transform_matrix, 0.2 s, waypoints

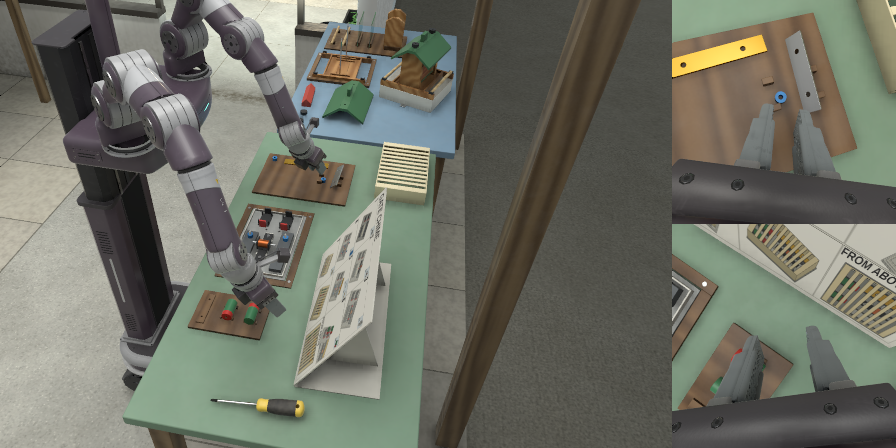R 465 -419 115, 30 29 -91, 70 -72 0, 44. L 455 156 89, 23 50 -83, 90 -43 -1, 23. Base. Camera 701 -1195 1074, -10 74 -66, 98 17 5
right matrix: 0.649 0.698 0.303 0.465 0.633 -0.716 0.295 -0.419 0.423 0.001 -0.906 0.115; gripper: 0.044
left matrix: 0.362 0.903 0.232 0.455 0.749 -0.429 0.504 0.156 0.555 -0.009 -0.832 0.089; gripper: 0.023
base: 0.000 0.000 0.000

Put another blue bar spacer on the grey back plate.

right matrix: 0.649 0.698 0.303 0.465 0.633 -0.716 0.296 -0.420 0.423 0.000 -0.906 0.115; gripper: 0.045
left matrix: 0.316 0.923 0.218 0.459 0.761 -0.384 0.522 0.169 0.566 0.001 -0.824 0.072
